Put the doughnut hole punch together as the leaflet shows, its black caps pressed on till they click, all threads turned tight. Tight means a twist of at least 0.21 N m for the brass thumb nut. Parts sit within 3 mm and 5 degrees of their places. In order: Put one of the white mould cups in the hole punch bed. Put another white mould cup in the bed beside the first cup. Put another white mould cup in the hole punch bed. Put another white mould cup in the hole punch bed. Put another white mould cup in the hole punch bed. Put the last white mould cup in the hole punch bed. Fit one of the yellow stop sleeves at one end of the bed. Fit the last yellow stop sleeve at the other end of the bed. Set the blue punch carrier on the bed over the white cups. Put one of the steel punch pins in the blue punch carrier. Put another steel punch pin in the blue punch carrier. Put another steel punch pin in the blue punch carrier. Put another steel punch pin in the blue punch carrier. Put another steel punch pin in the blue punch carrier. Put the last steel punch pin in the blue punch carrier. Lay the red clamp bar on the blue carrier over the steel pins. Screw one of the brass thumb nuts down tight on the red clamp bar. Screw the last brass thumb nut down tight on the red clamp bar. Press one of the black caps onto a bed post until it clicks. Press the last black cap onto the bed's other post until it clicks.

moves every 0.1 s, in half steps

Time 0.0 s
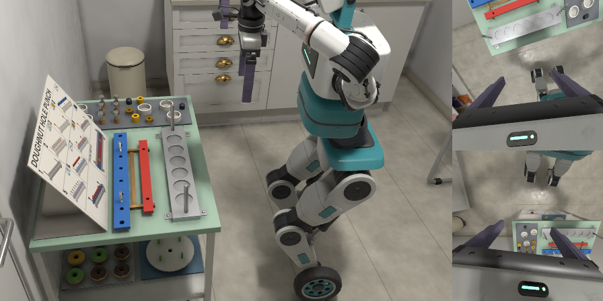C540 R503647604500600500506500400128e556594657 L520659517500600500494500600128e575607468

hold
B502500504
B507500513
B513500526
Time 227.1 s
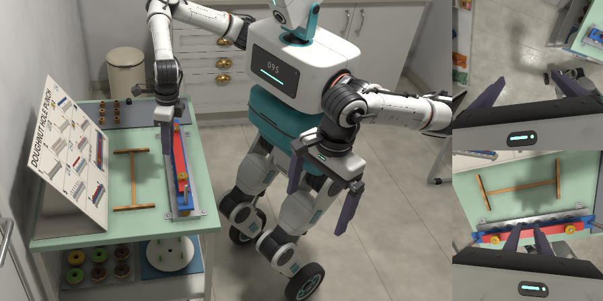C540 R466714513500600500507500600034e456628584 L557667410500600500438500578128e619624444

R465508571502462499500
R463510572502464499500
R463510572500464500500e489508571
R463510572500464500500
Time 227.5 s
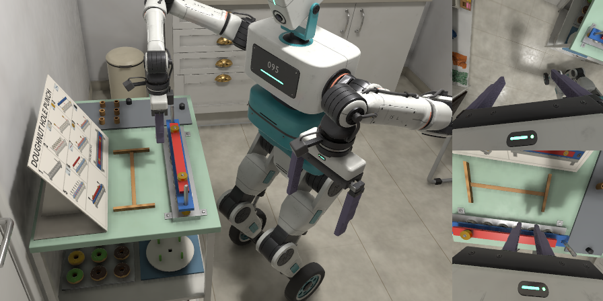C540 R457716529500600499478501598034e452631601 L557667410500600500438500578128e619624444

R463508572503464501500
R463510572503462501500
R464508570500462500500
R465508571500464500500
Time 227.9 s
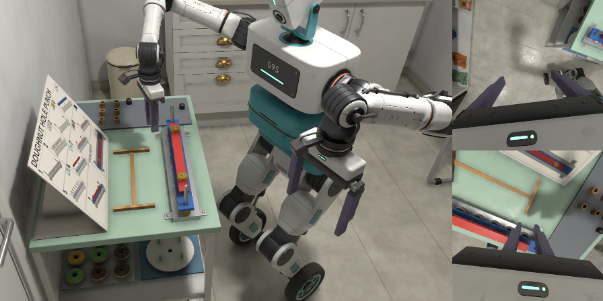C540 R449718546500600499451501587034e451635618 L557667410500600500438500578128e619624444

R463510572502464499500
R462510570502462499500
R463510572503462501500
R463508572501464502500e521518561
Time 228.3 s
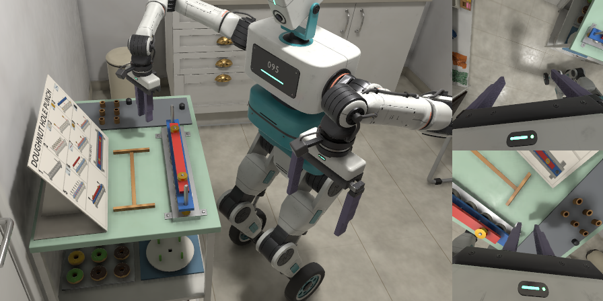C540 R441720562500600500428500570034e454641633 L557667410500600500438500578128e619624444

R463508572500464500500
R463508572500462500500
R463510572503462501500
R462510570503462501500
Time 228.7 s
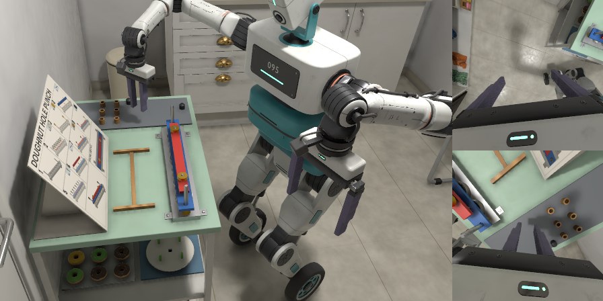C540 R432722578500600500411500546034e460647646 L557667410500600500438500578128e619624444

R464510570500462500500
R463508572500464500500
R463508572503464501500
R464508570503462501500
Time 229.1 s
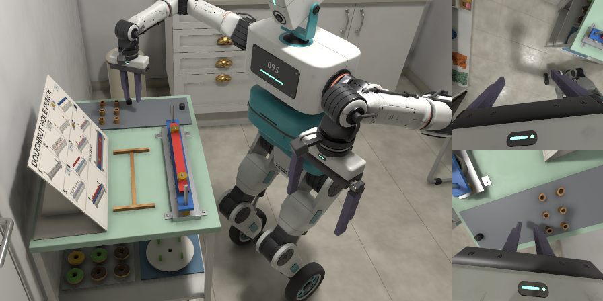C540 R424724594500600500402500520034e465653655 L557667410500600500438500578128e619624444

R468508563500462500500
R472512555500462500500
R479518541501462502500
R487520524501466502500
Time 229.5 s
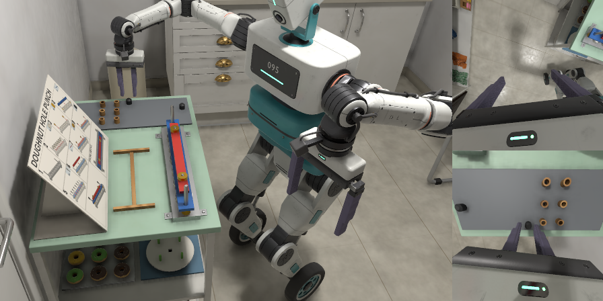C540 R418727605500600500400500491034e469657660 L557667410500600500438500578128e619624444

R493518510502474499500
R497514503502482499500
R500506500
hold
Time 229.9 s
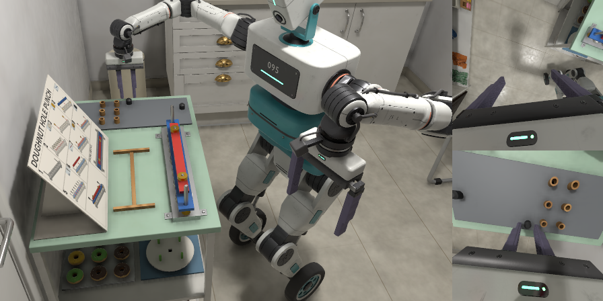C540 R418729606500600500402500480034e469657660 L557667410500600500438500578128e619624444

hold
hold
R500524500
R500544500
R500536500
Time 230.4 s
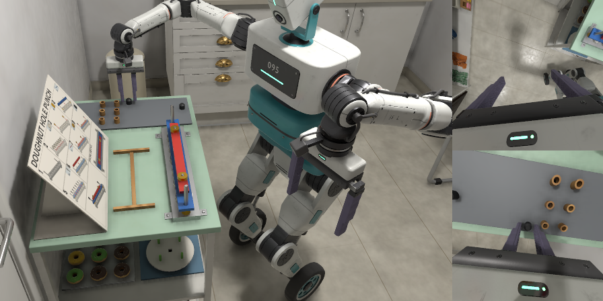C540 R418734606500600501402501480034e469657659 L557667410500600500438500578128e619624444

R500516500
R500506500
R500502500498500501500
hold
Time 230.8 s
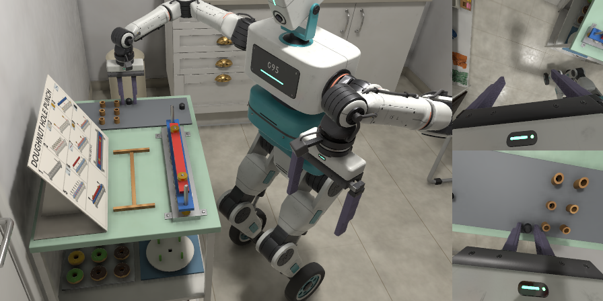C540 R418737606500600500402500480034e469657659 L557667410500600500438500578128e619624444

R499498498500500500476
hold
R500500500
hold
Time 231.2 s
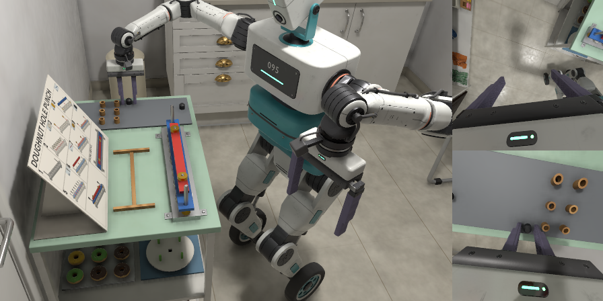C540 R418736605500600500402500480034e469657659 L557667410500600500438500578128e619624444

hold
hold
hold
hold
R500488500
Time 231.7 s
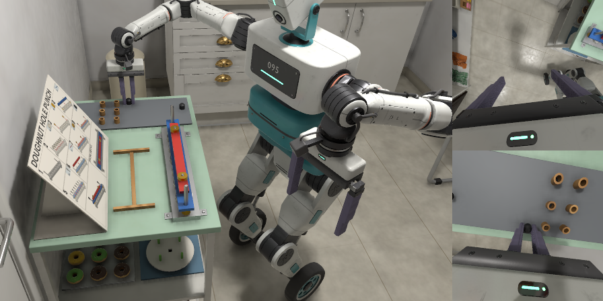C540 R418736606500600500402500480020e469657659 L557667410500600500438500578128e619624444

R504474498
R520462482
R539452464
R554450451
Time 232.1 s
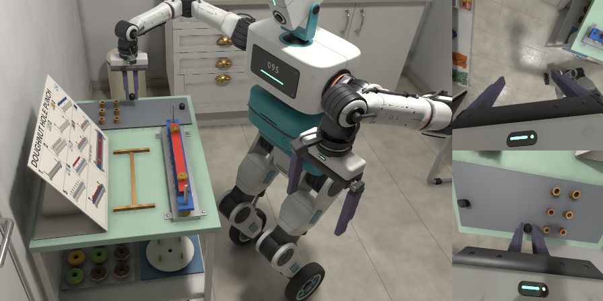C540 R424727600500600500402500480020e470657660 L557667410500600500438500578128e619624444

R564454442
R566456438
R568456438
R568456438e480472476
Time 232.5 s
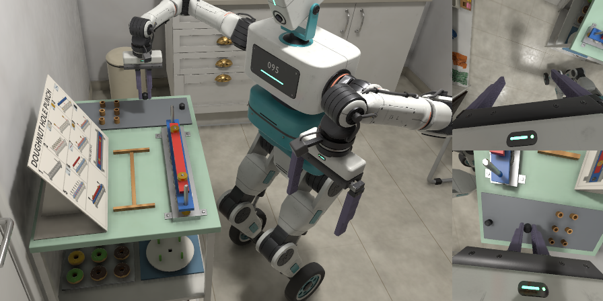C540 R439717586499600500402499480020e467654657 L557667410500600500438500578128e619624444

R568456438e478466471
R568456438e476460463
R567458440
R564460442
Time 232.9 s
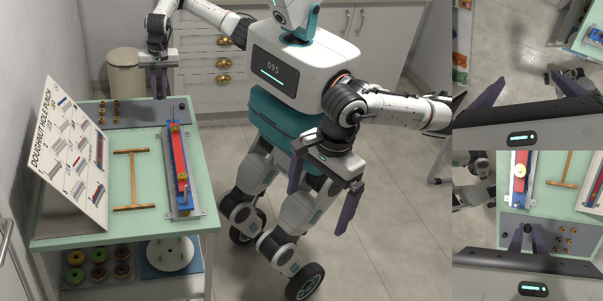C540 R454707573499600501402500480020e462646649 L557667410500600500438500578128e619624444

R559464446
R550472455
R539484464
R521500479
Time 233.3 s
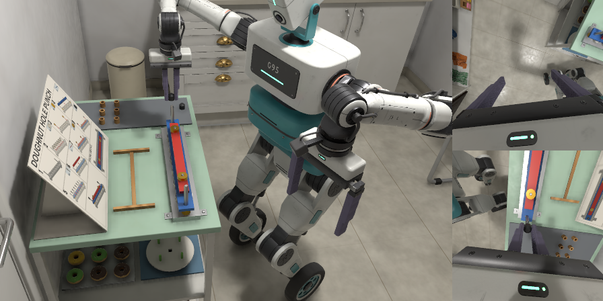C540 R464702564500600500402500480020e458638639 L557667410500600500438500578128e619624444

R507514492
R501514497
R499508498
R500506500
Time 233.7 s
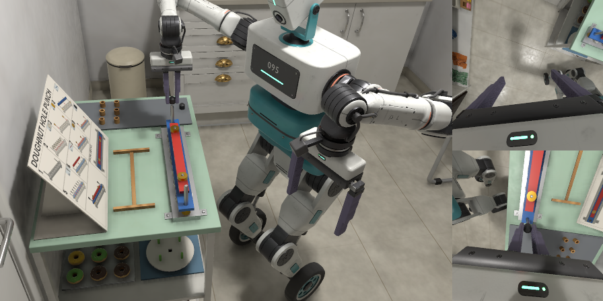C540 R464705563500600500402500480020e457639638 L557667410500600500438500578128e619624444

hold
hold
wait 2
R500506500
R500512500
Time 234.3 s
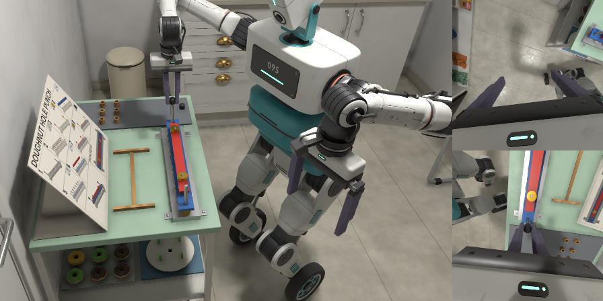C540 R464705563500600500402500480020e457639638 L557667410500600500438500578128e619624444

R499514503
R498514501
R500516500
R502518499
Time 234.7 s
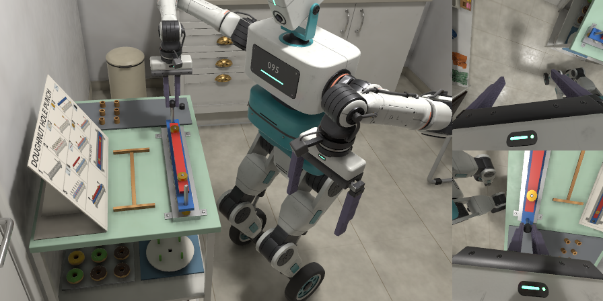C540 R464709563500600500402500480020e457640638 L557667410500600500438500578128e619624444

R502512499
hold
hold
R500510500
R500516500
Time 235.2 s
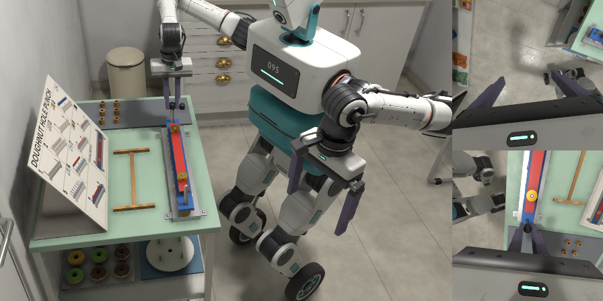C540 R464710563500600500402500480020e456641638 L557667410500600500438500578128e619624444

R500520500500500500500
R502522499e499500503
R503526501
R503528501
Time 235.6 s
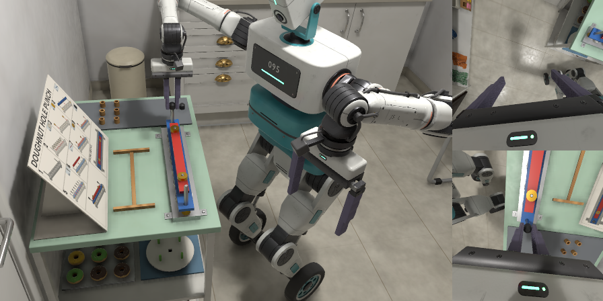C540 R464710563498600500402498480020e457640638 L557667410500600500438500578128e619624444

hold
hold
hold
hold
R503510501
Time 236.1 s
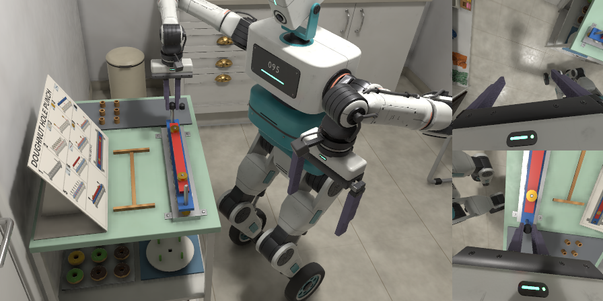C540 R464711563499600499402499480021e457641638 L557667410500600500438500578128e619624444

R503498501
R503496501
hold
hold
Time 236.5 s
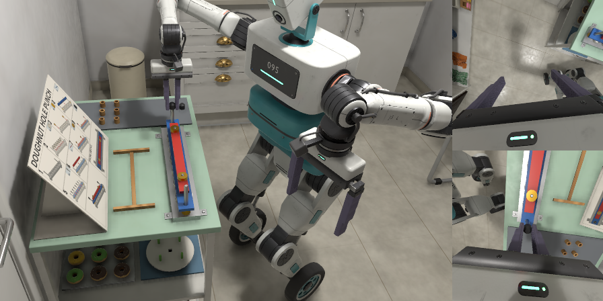C540 R464711563499600500402499480020e457641638 L557667410500600500438500578128e619624444

hold
R503496501502500499513
hold
hold
hold
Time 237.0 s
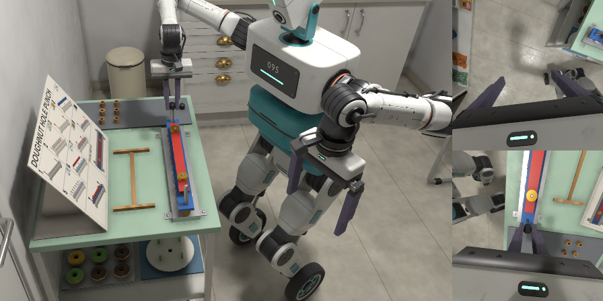C540 R464711563500600500402500480024e456640638 L556667410500600500438500578128e619624444

hold
hold
R497498499
R500488500
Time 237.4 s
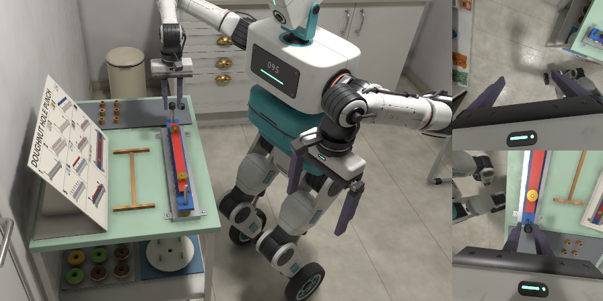C540 R464710563500600500402500480033e456640638 L557667410500600500438500578128e619624444

R501476502498498501500
R500464515496494500500
R504460533495492498500
R505488555492488497500
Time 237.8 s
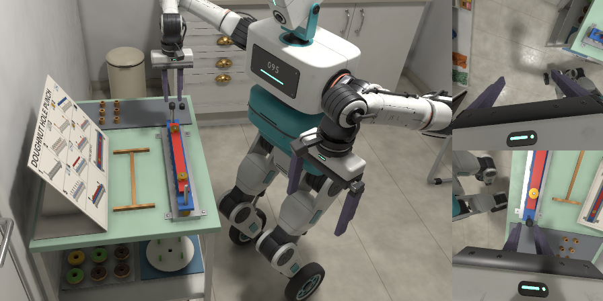C540 R465703567500600497403499476033e459641644 L557667410500600500438500578128e619624444

R508524569489484496500
R508544575491484495500
R510550575492484497500
R509552571492484497500
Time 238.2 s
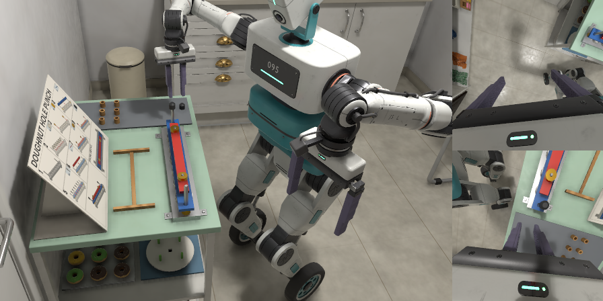C540 R467711583504599490407500464033e473658663 L557667410500600500438500578128e619624444

R509552571491484495500e595580562
R510548568491484495500e597578548
R508544560492484497500
R506540546494484496500
